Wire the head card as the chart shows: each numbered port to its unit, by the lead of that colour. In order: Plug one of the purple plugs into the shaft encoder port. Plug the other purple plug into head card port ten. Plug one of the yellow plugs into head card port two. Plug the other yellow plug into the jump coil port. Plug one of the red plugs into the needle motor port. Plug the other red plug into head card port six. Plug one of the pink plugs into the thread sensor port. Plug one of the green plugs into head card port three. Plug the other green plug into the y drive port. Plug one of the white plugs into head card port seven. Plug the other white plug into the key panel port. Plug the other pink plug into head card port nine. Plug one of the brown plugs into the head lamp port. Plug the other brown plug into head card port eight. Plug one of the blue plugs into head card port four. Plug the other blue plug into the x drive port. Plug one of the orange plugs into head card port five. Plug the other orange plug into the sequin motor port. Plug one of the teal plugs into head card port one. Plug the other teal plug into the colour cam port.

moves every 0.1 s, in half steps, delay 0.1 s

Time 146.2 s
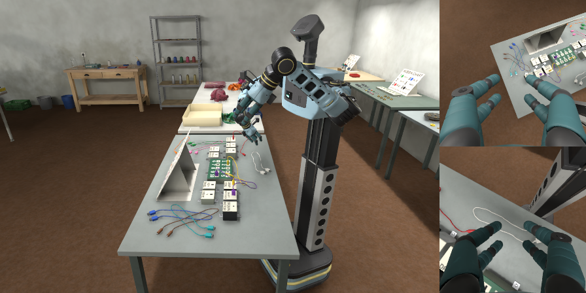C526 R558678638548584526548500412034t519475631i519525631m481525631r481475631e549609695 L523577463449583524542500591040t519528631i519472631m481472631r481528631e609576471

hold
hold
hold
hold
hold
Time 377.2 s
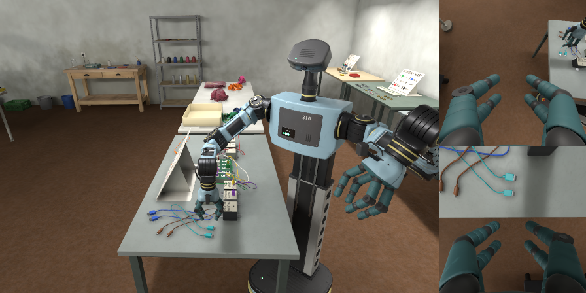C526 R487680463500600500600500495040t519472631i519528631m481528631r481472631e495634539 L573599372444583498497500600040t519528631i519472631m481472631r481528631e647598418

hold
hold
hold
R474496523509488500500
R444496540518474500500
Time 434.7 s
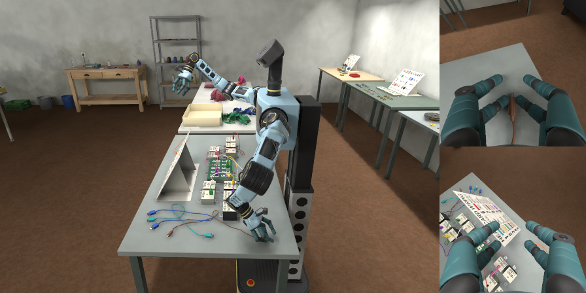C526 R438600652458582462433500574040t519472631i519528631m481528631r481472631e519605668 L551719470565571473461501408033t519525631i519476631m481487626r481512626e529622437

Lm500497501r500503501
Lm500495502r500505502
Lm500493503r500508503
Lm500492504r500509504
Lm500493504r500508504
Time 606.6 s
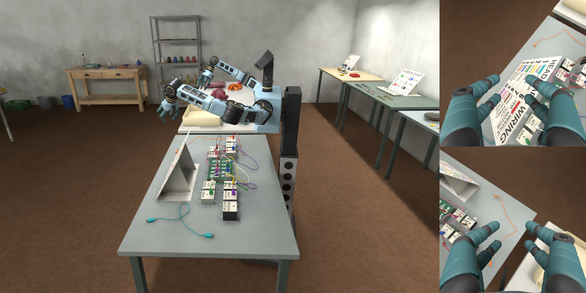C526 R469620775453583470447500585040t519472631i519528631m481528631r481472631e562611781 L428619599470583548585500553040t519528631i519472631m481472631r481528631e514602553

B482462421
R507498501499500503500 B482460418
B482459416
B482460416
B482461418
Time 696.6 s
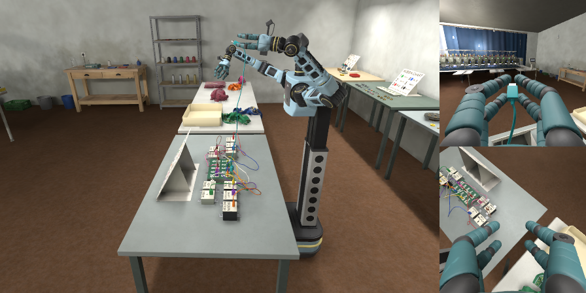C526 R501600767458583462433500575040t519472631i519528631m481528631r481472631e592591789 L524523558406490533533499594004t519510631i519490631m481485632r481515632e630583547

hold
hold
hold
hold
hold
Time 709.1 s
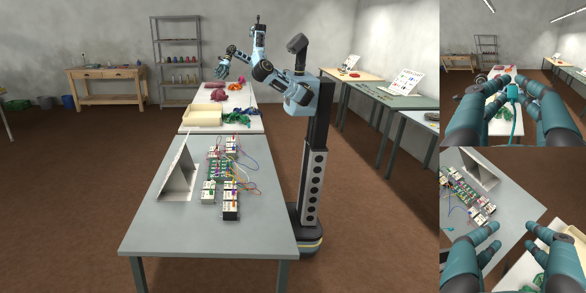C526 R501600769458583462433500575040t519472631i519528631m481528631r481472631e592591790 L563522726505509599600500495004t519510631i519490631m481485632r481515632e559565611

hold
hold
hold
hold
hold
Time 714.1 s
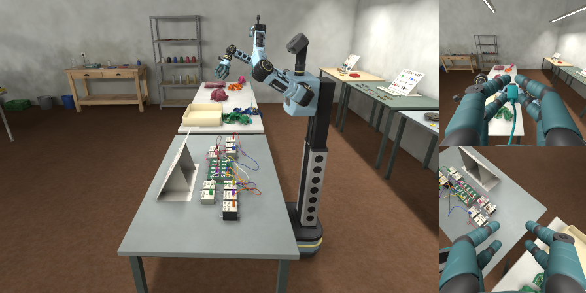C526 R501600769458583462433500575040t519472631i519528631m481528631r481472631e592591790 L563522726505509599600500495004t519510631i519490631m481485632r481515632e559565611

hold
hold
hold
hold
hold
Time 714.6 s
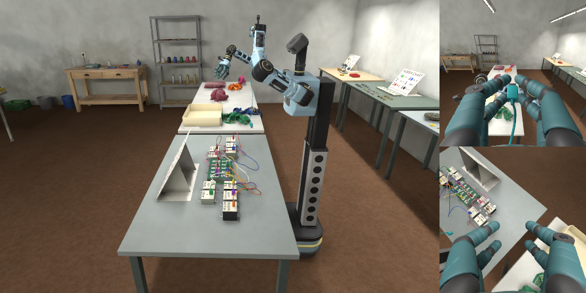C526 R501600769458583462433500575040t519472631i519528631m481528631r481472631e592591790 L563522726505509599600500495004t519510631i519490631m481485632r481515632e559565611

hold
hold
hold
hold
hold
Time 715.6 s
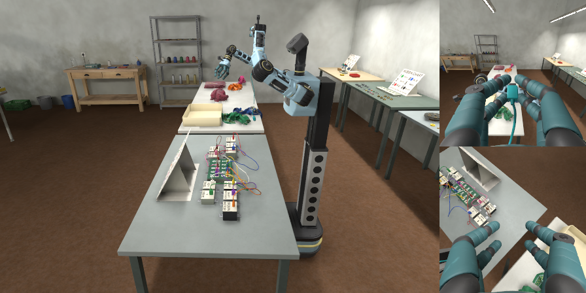C526 R501600769458583462433500575040t519472631i519528631m481528631r481472631e592591790 L563522726505509599600500495004t519510631i519490631m481485632r481515632e559565611

L503520496498500501500
L502544499496500500500
L502576499491500500500
L500600500487500500500e486528473
L499616498485500501500
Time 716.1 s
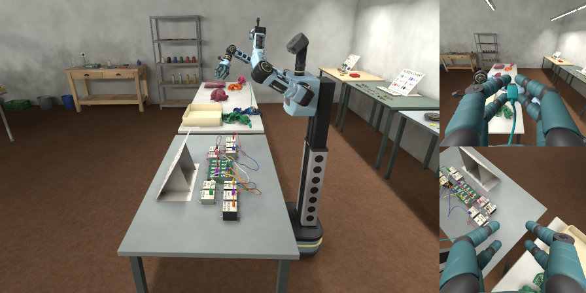C526 R502600769458582462433500575040t519472631i519528631m481528631r481472631e592591790 L563528726505511599600500495004t519510631i519490631m481485632r481515632e558567610

L501622497482500500500
L501624497482500500500
L500622496482500500500
L498622488480500501500e490532476
L495620478479500502500e493530470
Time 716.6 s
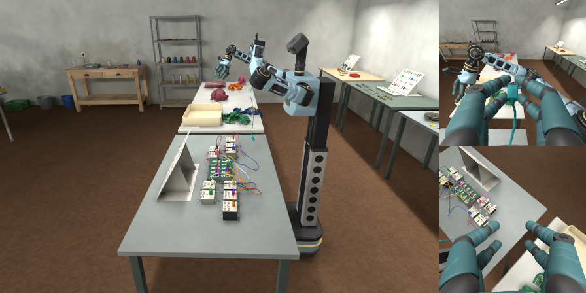C526 R501600769458583462433500575040t519472631i519528631m481528631r481472631e592591790 L562553726505522598600500495004t519510631i519490631m481485632r481515632e555574604

L494618467474500502500e495528469
L491614457471500501500e496530466
L490610451471500501500e498530462
L490608447471502501500e500530462
L491606444471502501500
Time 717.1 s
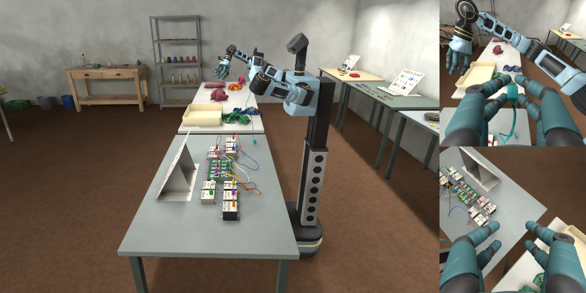C526 R501600769458582462433500575040t519472631i519528631m481528631r481472631e592591790 L560577720504538593600500496004t519510631i519490631m481485632r481515632e554580596

L493604438471500501500
L493604436473500500500
L493602434473500500500
L493604434473500500500
L493602434472500503500
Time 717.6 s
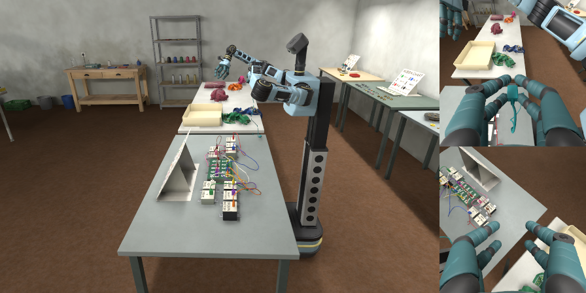C526 R501600769458582462433500575040t519472631i519528631m481528631r481472631e592591790 L558599708504554584600500495004t519510631i519490631m481485632r481515632e555586587

L493604434472500503500e515518463
L493604434471500501500
L492604432471500501500
L491602430471500501500
L487598428470500502500
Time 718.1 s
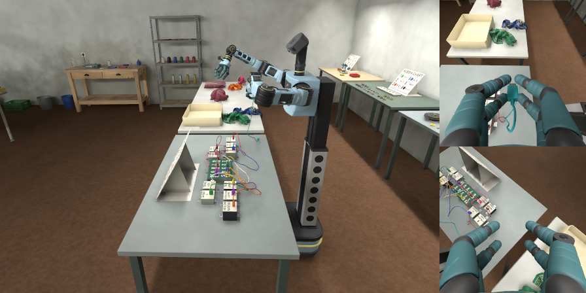C526 R502600769458582462433500575040t519472631i519528631m481528631r481472631e592591790 L556621695503569573600500495004t519510631i519490631m481485632r481515632e558591579

L483594425464500501500
L476586420460500501500
L472582416456500503500e507496492
L470578412454500504500
L470578412453500504500
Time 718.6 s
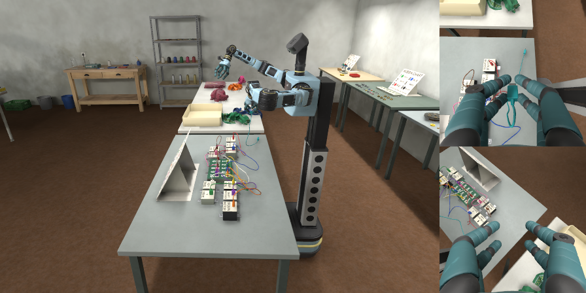C526 R501600769458583462433500575040t519472631i519528631m481528631r481472631e592591790 L552641679503584554600500495004t519510631i519490631m481485632r481515632e561595573

L469576410452500503500
L467576411452500503500
L463576411452500503500
L456576415452500503500
L440572423450500504500e477502537
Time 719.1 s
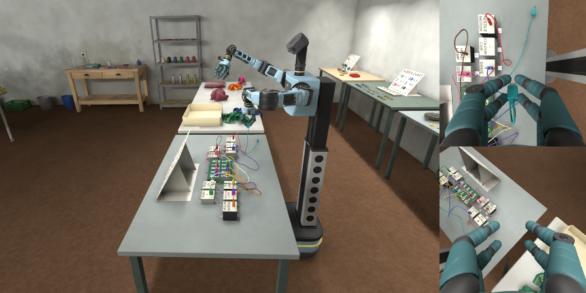C526 R501600769458583462433500575040t519472631i519528631m481528631r481472631e592591790 L545658661502597524600500495004t519510631i519490631m481485632r481515632e561595573

L424566436448500505500e468496555
L408562449451500505500
L398560461453500504500
L398564474460500505500
L402574486464500505500
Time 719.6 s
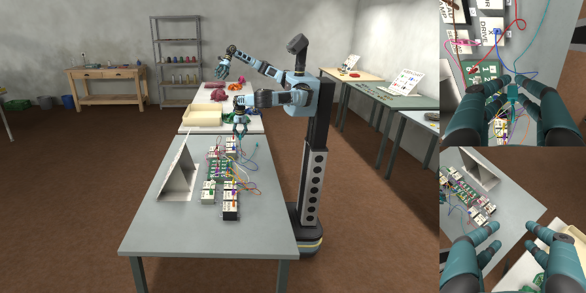C526 R501600769458583462433500575040t519472631i519528631m481528631r481472631e592592790 L530672647501600491600499495004t519510631i519490631m481485632r481515632e555596583

L419588495473500505500
L436598502482500505500e481552584
L462594504
L479580504
L494552501
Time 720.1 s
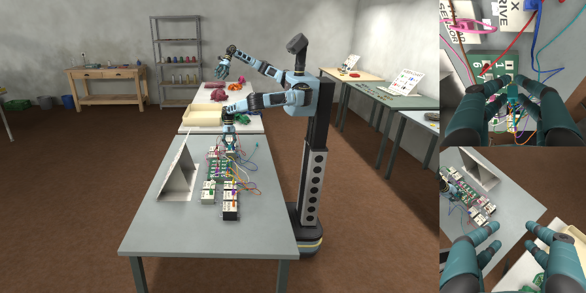C526 R501600769458583462433500575040t519472631i519528631m481528631r481472631e592591790 L514690645500596472600498495004t519510631i519490631m481485632r481515632e550605600

hold
hold
hold
hold
hold
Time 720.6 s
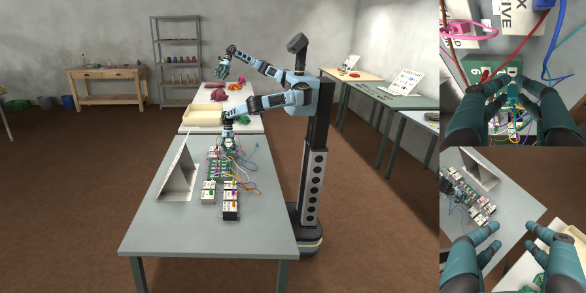C526 R501600769458583462433500575040t519472631i519528631m481528631r481472631e592591790 L513696645499596472600500495004t519510631i519490631m481485632r481515632e550609602

hold
L502518499496500500500
L500536500491502500500
L500552500491502500500
L500554500494502501500
L502542499
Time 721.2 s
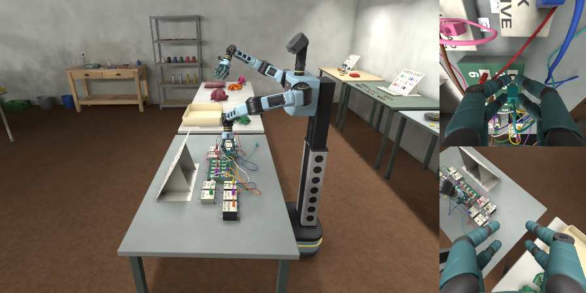C526 R502600769458583462433500575040t519472631i519528631m481528631r481472631e592591790 L512701645499595469600499495004t519510631i519490631m481485632r481515632e550612606

L504528498498500501500
L503514496
L503510496
L502508499
L503506501503500501500
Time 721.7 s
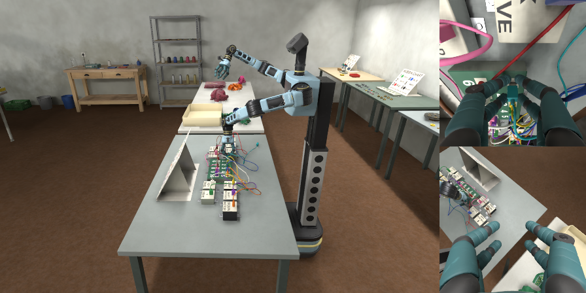C526 R502600768458583462433500575040t519472631i519528631m481528631r481472631e592591790 L512707645499594467600499495004t519510631i519490631m481485632r481515632e551616609

L504504498513500500500i500499501
L503502496526500498500
L501498493535500498500
L501498493538500498500e507492435
L502500495529500499500
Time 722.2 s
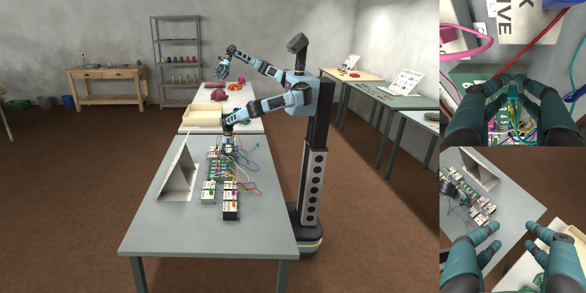C526 R502600769458582462433500575040t519472631i519528631m481528631r481472631e592591790 L512708646499597477600500495005t519510631i519489631m481485632r481515632e551616604

hold
hold
hold
hold
hold
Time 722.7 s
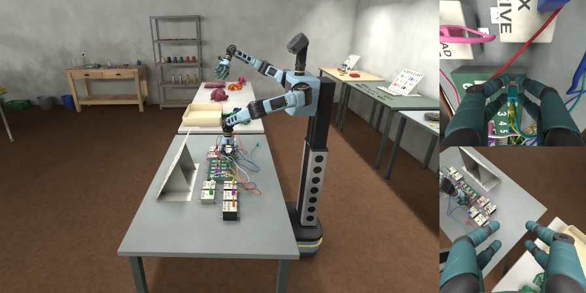C526 R502600769458582462433500575040t519472631i519528631m481528631r481472631e592591790 L512707645500599488600500495005t519510631i519489632m481485632r481515632e552615598

L502506499
L502510499
L501514502
L501518502
L503520501
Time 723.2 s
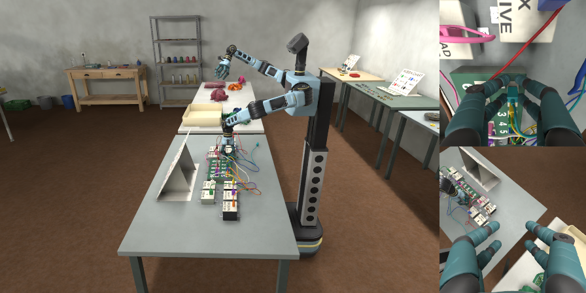C526 R502600768458582462433500575040t519472631i519528631m481528631r481472631e592591790 L512708645500599488600500495005t519510631i519489632m481485632r481515632e552615598

L502522499
hold
L502514499
hold
hold
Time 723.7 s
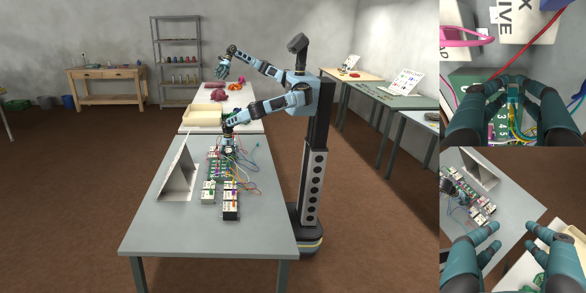C526 R502600769458582462433500575040t519472631i519528631m481528631r481472631e592591790 L512709645500599487600500495005t519510631i519489632m481485632r481515632e552616599

L501506497
L502498499
L502496499
L502496499
L502496499
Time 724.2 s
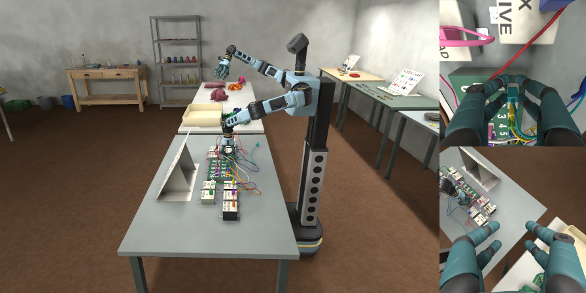C526 R501600769458583462433500575040t519472631i519528631m481528631r481472631e592591790 L512709645500599488600499495005t519510631i519489632m481485632r481515632e552616598

hold
L502502499
L502506499t500506499i500495499m500534477r500466477
Lt500518500i500483500m500522484r500478484
Lm500520485r500480485
Li500487500m500517487r500483487
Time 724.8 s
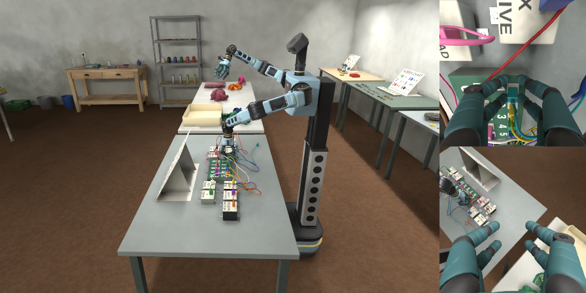C526 R502600769458582462433500575040t519472631i519528631m481528631r481472631e592591790 L512709645500599488600500495016t519516631i519485631m481485631r481515631e552616598

Li500492499m500515489r500485489
Li500495499m500513492r500487492
Lm500511494r500489494
Lm500508496r500491496
Lm500506497r500493497
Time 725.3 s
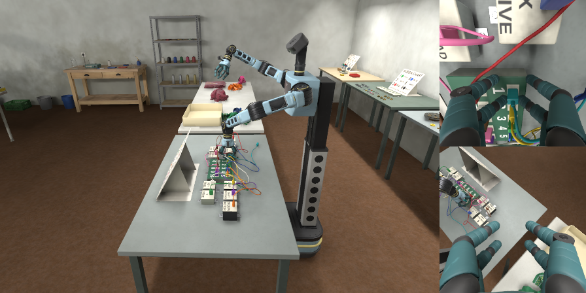C526 R501600768458583462433500575040t519472631i519528631m481528631r481472631e592591790 L512710645500599489600499495042t519528631i519471631m481485627r481516627e552616598

Lm500504498r500495498
Lm500502499r500497499
Lm500501500r500499500
Li500501500m500498501r500501501
Lm500496502r500503502
Li500501501m500495503r500505502
Li500501501m500492503r500507502
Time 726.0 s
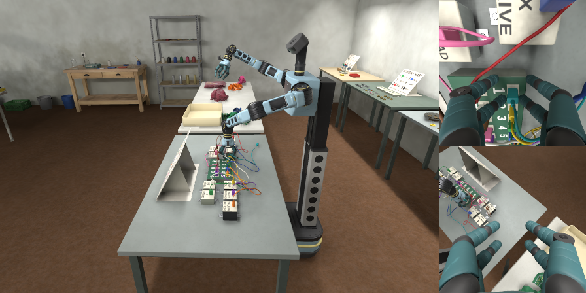C526 R502600769458582462433500575040t519472631i519528631m481528631r481472631e592591790 L512709646500599489600500495042t519528631i519471631m481481628r481518629e552616598

Lm500492502r500508502
Li500501500r500507502
Lr500505501
Lm500498500
hold
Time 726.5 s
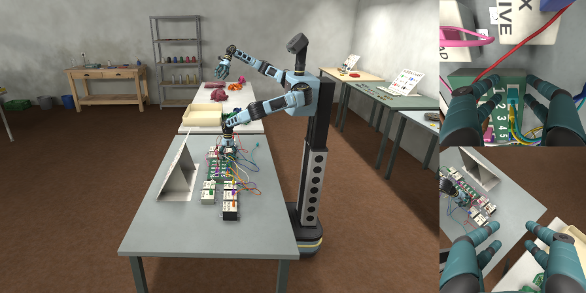C526 R501600769458583462433500575040t519472631i519528631m481528631r481472631e592591790 L512709645500599489600500495040t519528631i519472631m481473631r481528631e552616598

hold
L501468497503500501500
L504434498505500502500
L508386503513502500500e503440449
L519362515526502498500e510432434
L544370545541506497500
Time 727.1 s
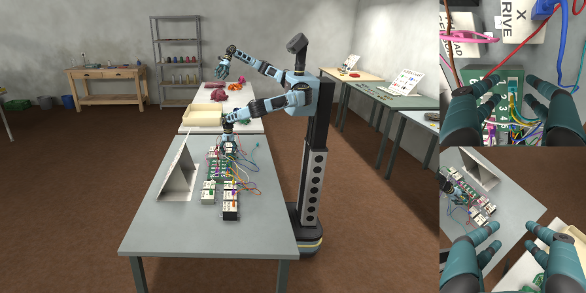C526 R501600769458582462433500575040t519472631i519528631m481528631r481472631e592591790 L513698646499600493600501494040t519528631i519472631m481472631r481528631e552612594

L572402577555510494500
L598440605562514493500
L608466620565516491500
L612482624566518488500e515542481
L611490625568518487500e511548492
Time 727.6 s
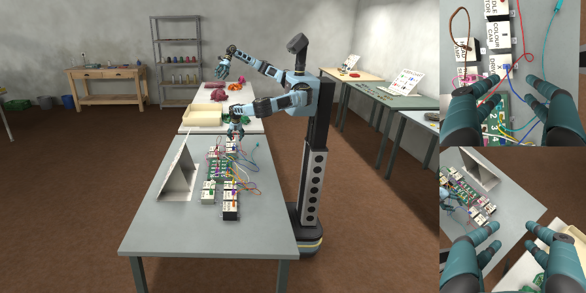C526 R502600768458582462433500575040t519472631i519528631m481528631r481472631e592591790 L528682665503595530599501486040t519528631i519472631m481472631r481528631e556607581

L611492625567518485500e512562501
L612494624567518485500t500496500i500504500m500504500r500496500e512572510
L612496624568518483500t500493498i500511498m500510498r500489498e514586522
L610504623567518481500t500496500i500503500m500503500r500496500
L602530618562516481500t500492498i500512497m500512497r500488497
